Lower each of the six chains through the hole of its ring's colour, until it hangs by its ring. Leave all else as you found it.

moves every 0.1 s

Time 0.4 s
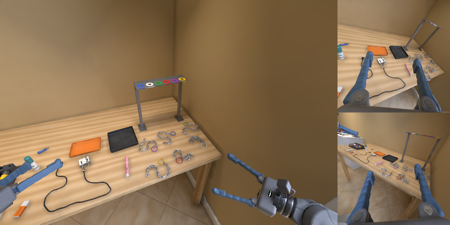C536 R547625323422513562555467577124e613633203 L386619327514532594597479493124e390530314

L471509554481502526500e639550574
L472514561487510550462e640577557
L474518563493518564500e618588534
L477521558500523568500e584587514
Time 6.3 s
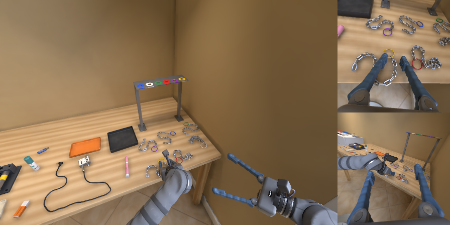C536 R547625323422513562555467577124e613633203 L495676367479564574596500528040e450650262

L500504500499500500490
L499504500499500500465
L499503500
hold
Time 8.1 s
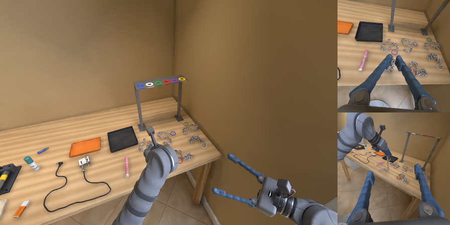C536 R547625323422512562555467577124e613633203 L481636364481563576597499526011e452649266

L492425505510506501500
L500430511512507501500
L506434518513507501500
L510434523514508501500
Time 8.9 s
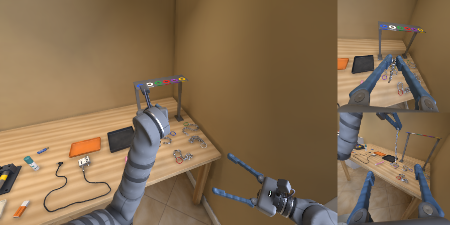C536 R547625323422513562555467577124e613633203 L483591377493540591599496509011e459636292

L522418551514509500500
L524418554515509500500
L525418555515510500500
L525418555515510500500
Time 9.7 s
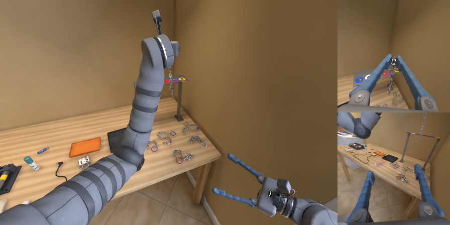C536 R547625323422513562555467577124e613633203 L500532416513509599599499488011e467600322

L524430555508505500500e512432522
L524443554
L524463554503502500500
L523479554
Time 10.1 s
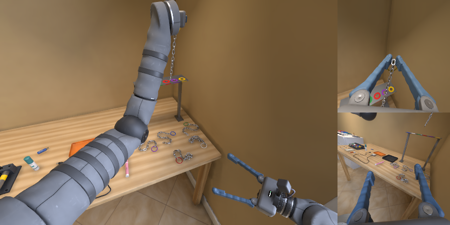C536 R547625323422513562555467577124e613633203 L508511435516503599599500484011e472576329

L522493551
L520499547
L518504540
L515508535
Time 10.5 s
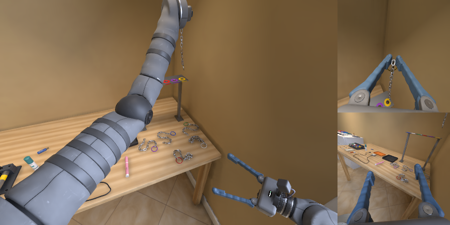C536 R547625323422513562555467577124e613633203 L514508449517502599599500483011e476560329

L512513528
L510516523
L508516516
L505513511
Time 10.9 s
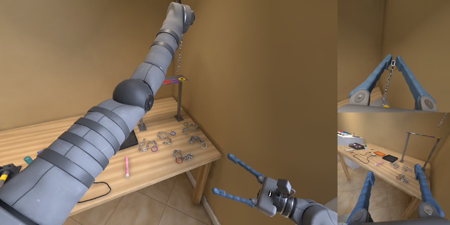C536 R547625323422513562555467577124e613633203 L519512460517502598599500483011e477549327

L503508506
hold
L500501501
hold
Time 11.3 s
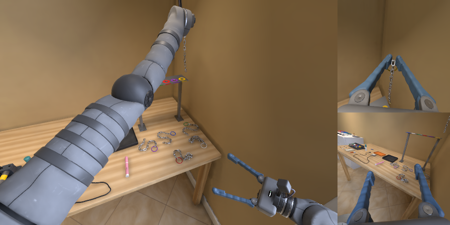C536 R547625323422513562555467577124e613633203 L520514461517502598598500483011e477547327

hold
hold
hold
hold
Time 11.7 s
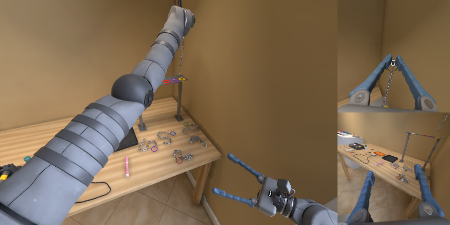C536 R547625323422513562555467577124e613633203 L520514461517502598598500483011e477547327

L500501499
hold
hold
hold
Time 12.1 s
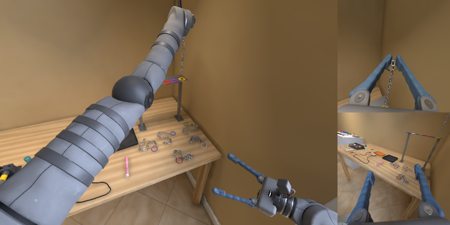C536 R547625323422513562555467577124e613633203 L520515461517502598598500483011e477548327

hold
hold
hold
hold
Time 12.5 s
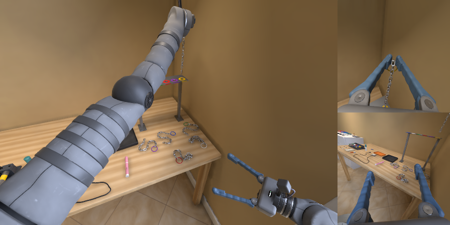C536 R547625323422513562555467577124e613633203 L520515461517502598598500483011e477548327

hold
hold
hold
hold
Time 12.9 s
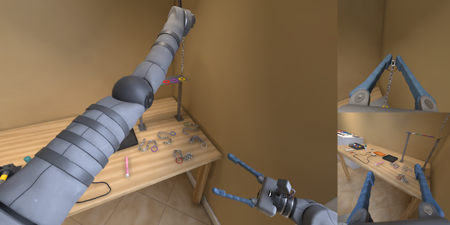C536 R547625323422513562555467577124e613633203 L520515461517502598598500483011e477548327

hold
hold
hold
hold
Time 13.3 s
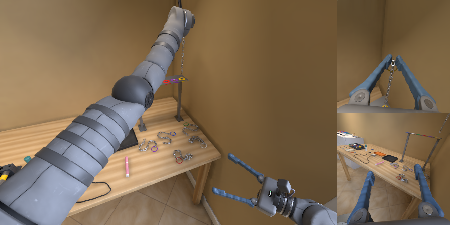C536 R547625323422513562555467577124e613633203 L520515461517502598598500483011e477548327

hold
hold
hold
hold
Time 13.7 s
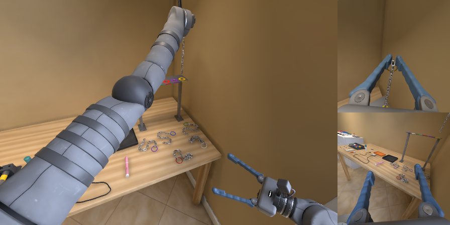C536 R547625323422513562555467577124e613633203 L520515461517502598598500483011e477548327

hold
hold
hold
hold
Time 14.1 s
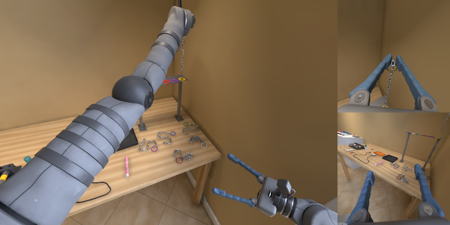C536 R547625323422513562555467577124e613633203 L520515461517502598598500483011e477548327

hold
hold
hold
hold
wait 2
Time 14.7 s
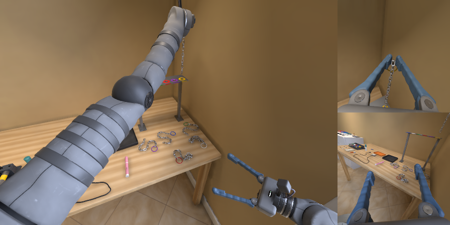C536 R547625323422513562555467577124e613633203 L520515461517502598598500483011e477548327

hold
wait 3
L501500500
L501502500
L502504501
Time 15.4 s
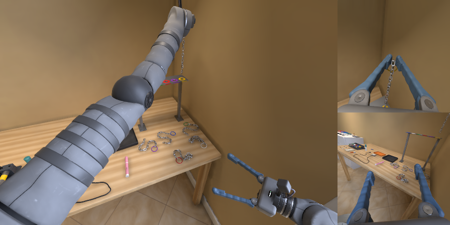C536 R547625323422513562555467577124e613633203 L520515461517502598598500483011e477548327

L502507501
L502510501
L501513501
L501517501
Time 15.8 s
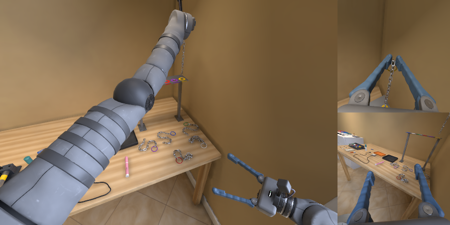C536 R547625323422513562555467577124e613633203 L520518461517502598598500483011e477550327

L500520501
L500523500499500500500
L500529500497500500500
L500540500494500501500
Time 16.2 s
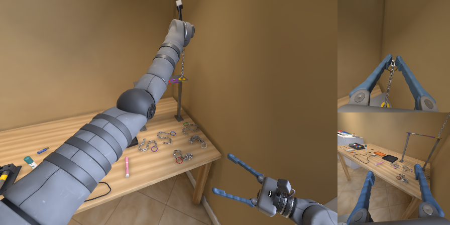C536 R547625323422513562555467577124e613633203 L520526461517503598598500483011e478558328

L500551500490500501500e498524501
L500559500488500502500e497523501
L500564499486500503500
L500566499485500503500
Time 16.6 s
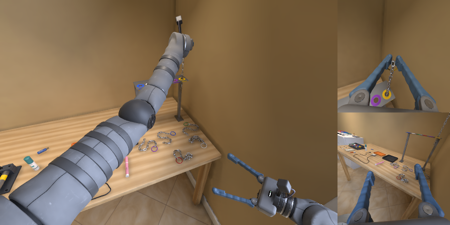C536 R547625323422513562555467577124e613633203 L520544461517516597598500483011e477566328

L499566499485500503500
L497563500487500502500
L495561499489500502500
L495554496492500501500
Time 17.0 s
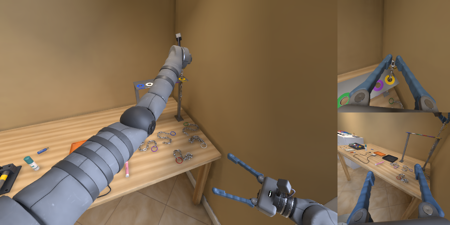C536 R547625323422513562555467577124e613633203 L520564461517530594598500483011e477571327

L497545492495500501500
L500535490e497532494
L502528490
L503519494
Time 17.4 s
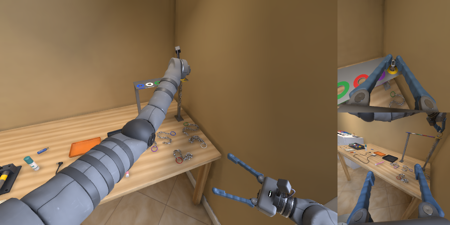C536 R547625323422513562555467577124e613633203 L519580458516536592598500483011e476582326

L503513497499500500500
L502507499
hold
hold
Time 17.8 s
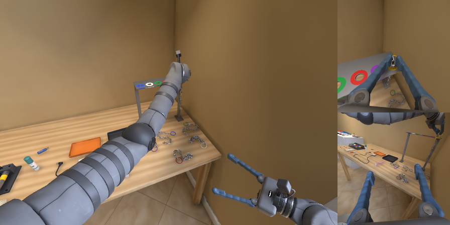C536 R547625323422513562555467577124e613633203 L520583458516536592598500483011e476584325

hold
hold
hold
hold
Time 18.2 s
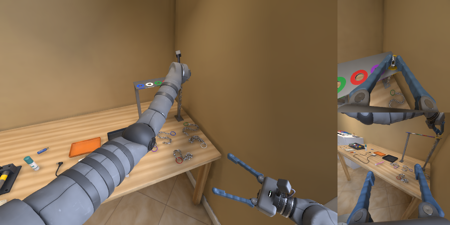C536 R547625323422513562555467577124e613633203 L520583458516536592598500483011e476584325

hold
hold
L500499500500500500531
hold
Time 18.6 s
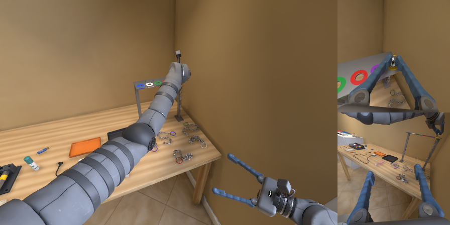C536 R547625323422513562555467577124e613633203 L520583458516536592598500483011e476584325

hold
hold
hold
hold
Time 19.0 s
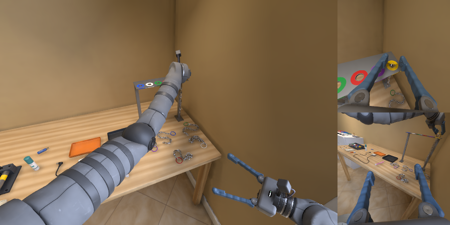C536 R547625323422513562555467577124e613633203 L520583458516536592598500483042e476584325

hold
hold
hold
hold
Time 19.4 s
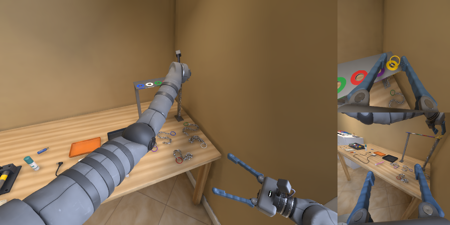C536 R547625323422513562555467577124e613633203 L520583458516536592598500483042e476584325

hold
hold
hold
hold
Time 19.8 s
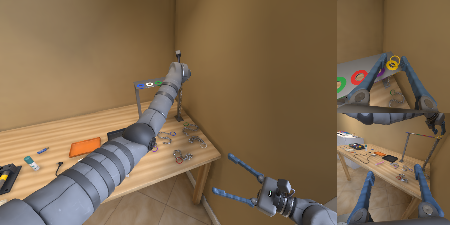C536 R547625323422513562555467577124e613633203 L520583458516536592598500483042e476584325

hold
hold
hold
hold
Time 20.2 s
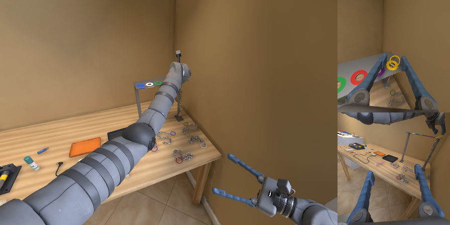C536 R547625323422513562555467577124e613633203 L520583458516536592598500483042e476584325

hold
hold
hold
hold
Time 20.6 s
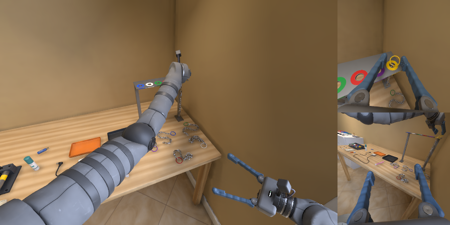C536 R547625323422513562555467577124e613633203 L520583458516536592598500483042e476584325

hold
hold
hold
hold
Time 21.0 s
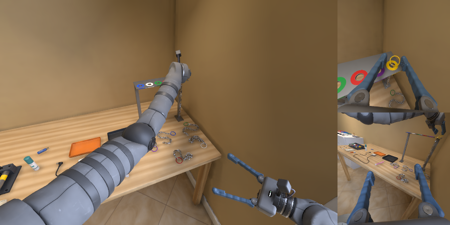C536 R547625323422513562555467577124e613633203 L520583458516536592598500483042e476584325

hold
hold
hold
hold
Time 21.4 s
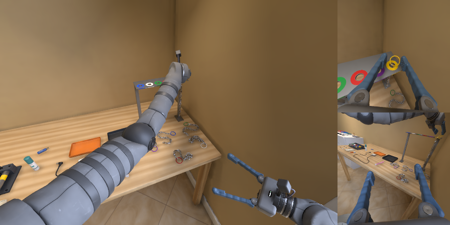C536 R547625323422513562555467577124e613633203 L520583458516536592598500483042e476584325

hold
hold
hold
hold
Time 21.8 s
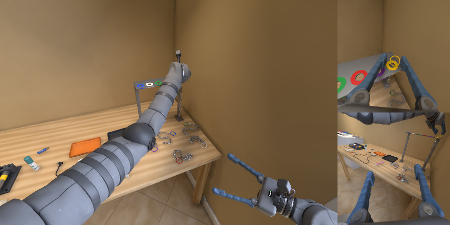C536 R547625323422513562555467577124e613633203 L520583458516536592598500483042e476584325

hold
hold
hold
L500497497
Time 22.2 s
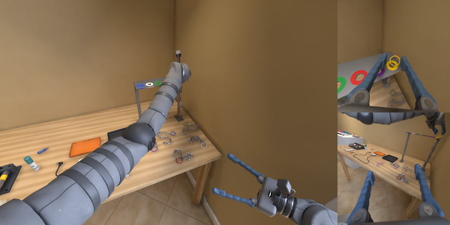C536 R547625323422513562555467577124e613633203 L520583458516536592598500483042e476584325

L500494493501500500533
L500491483
L499491471500500500500
L499497456
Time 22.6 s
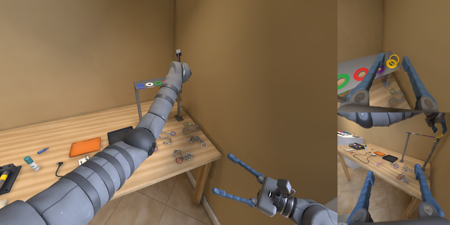C536 R547625323422512562555467577124e613633203 L520581454516536592598500483055e476590323

L498508445498499500500e496552478
L496527441496498500500
L494543441495497501500
L493558444493497501500
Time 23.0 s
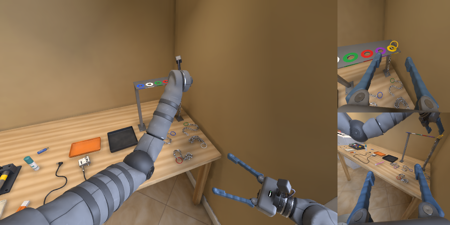C536 R547625323422512561555467577124e613633203 L518587434515539591599500484075e475608314

L493567447492496501500
L493571449491496501500
L493573450491496501500e492545455
L492573449492496501500e490542454
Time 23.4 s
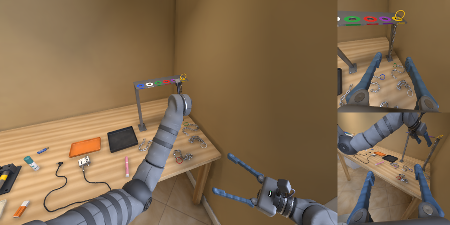C536 R547625323422512561555467577124e613633203 L516610416511547588599499488075e473626299

L492573450492496501500
L492573449491496501500e480535457
L492572449491496501500e476531460
L491573449491496501500e477528458
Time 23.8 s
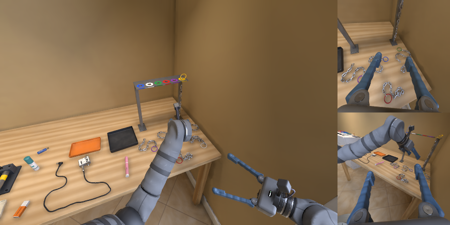C536 R547625323422512561555467577124e613633203 L513634399507554584600499493075e467638284

L492572450492496501500e483525454
L493566454492496501500
L494558459493497501500
L495544469495498501500
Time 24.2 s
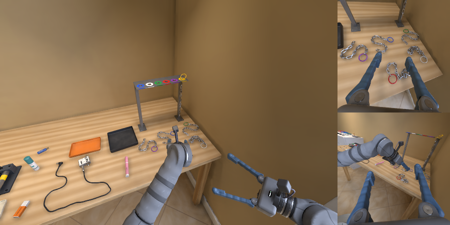C536 R547625323422512562555467577124e613633203 L511656383503562579600500497075e462646269

L497530479496499501500
L498516489498499500500
hold
hold
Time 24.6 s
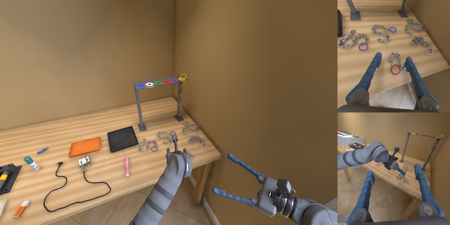C536 R547625323422512562555467577124e613633203 L510664377501564577600500498075e461648264

hold
L499502501500499500460
L498504502500497500460
L497508503500495500460e501499504
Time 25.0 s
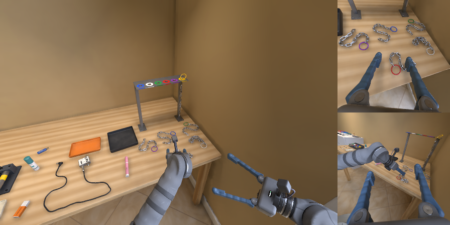C536 R547625323422513562555467577124e613633203 L510665378500564577600500500073e461648264

L496509504500494500500e499498507
L494511505500493500466e497498510
L493511505500492500500e498498510
L494512505500492500500e501498508
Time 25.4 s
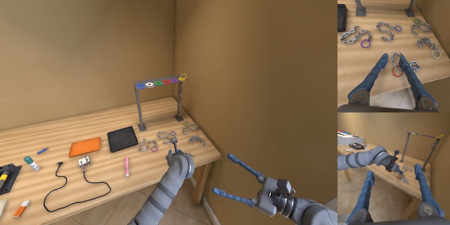C536 R547625323422513562555467577124e613633203 L508669379493564576600500509031e461647266

L495512505500493500500
L496516503500495500500
L497518502500497500500
L499517501
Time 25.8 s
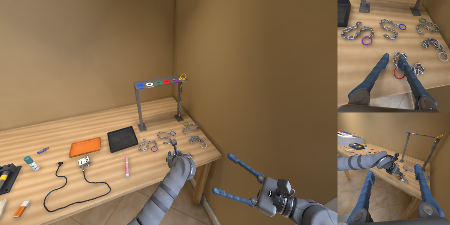C536 R547625323422513562555467577124e613633203 L506674380489564576599500515030e462647267

L500514500
L500510500
L499508499
hold
L499503500499500500490
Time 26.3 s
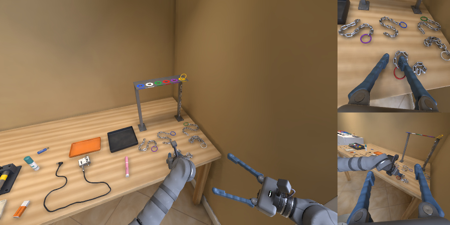C536 R547625323422513562555467577124e613633203 L507676381489564576599500515030e462647267

L499503500499500500490
L499503500499500500490
hold
hold
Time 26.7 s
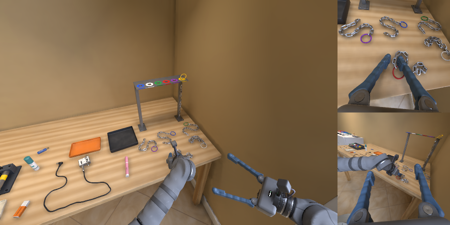C536 R547625323422513562555467577124e613633203 L506676381489564576599500515020e462647267

L499503500500500500480
hold
hold
hold
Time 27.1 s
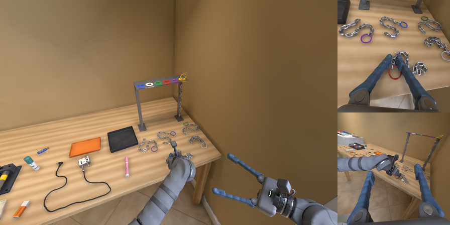C536 R547625323422512562555467577124e613633203 L506676381489564576599500515012e462647267

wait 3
L501497500
L503489500e501499504
L508471500e498496516
L513452500e503493522
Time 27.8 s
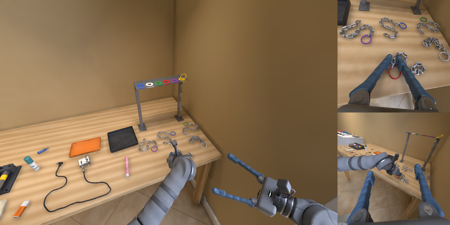C536 R547625323422513562555467577124e613633203 L507673380489564576599500515012e461646268

L520436501e507487533
L527426500e518481536
L530420501e522476541
L530417500501501500500e522472544
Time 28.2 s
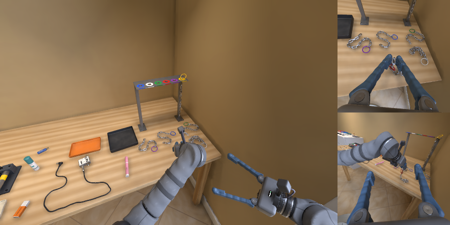C536 R547625323422513562555467577124e613633203 L515650380489564576599500515012e465641280

L524418501502503500500e520472540
L518420501503505500500e519474533
L510426503504506500500e516477526
L504431505505507500500e511480523
